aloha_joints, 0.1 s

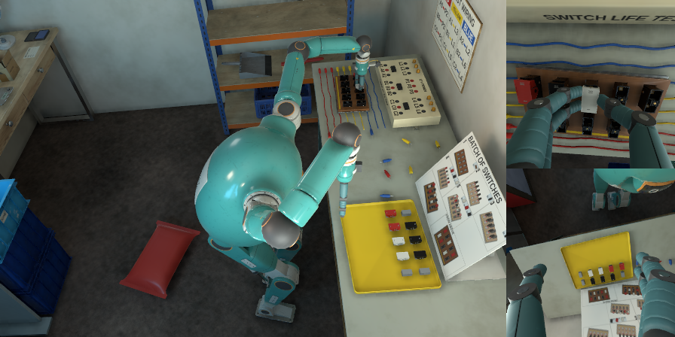R joints 8 139 67 105 -35 104 152, 319 -190 1153, 0 0 -100, 0 100 0, 126, tips 0 -75 146, 12 74 147, -12 74 147. L joints 115 118 -103 77 -74 80 -102, 372 685 876, 0 5 -100, 13 -99 -5, 17, tips 0 16 144, 12 -17 146, -12 -18 145. Torso joints 368. Base. Camera 315 -1017 2188, -20 64 -74, 98 17 -12
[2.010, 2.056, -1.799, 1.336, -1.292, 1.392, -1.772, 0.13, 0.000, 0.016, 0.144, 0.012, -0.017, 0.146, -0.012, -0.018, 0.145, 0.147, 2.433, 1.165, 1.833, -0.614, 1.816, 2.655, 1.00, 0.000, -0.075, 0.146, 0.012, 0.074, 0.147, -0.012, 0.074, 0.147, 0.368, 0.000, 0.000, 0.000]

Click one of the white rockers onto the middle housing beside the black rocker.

[2.003, 2.049, -1.807, 1.331, -1.285, 1.378, -1.774, 0.01, 0.000, -0.005, 0.134, 0.012, 0.001, 0.139, -0.012, -0.001, 0.139, 0.146, 2.433, 1.165, 1.833, -0.614, 1.815, 2.654, 1.00, 0.000, -0.075, 0.146, 0.012, 0.074, 0.147, -0.012, 0.074, 0.147, 0.368, 0.000, 0.000, 0.000]
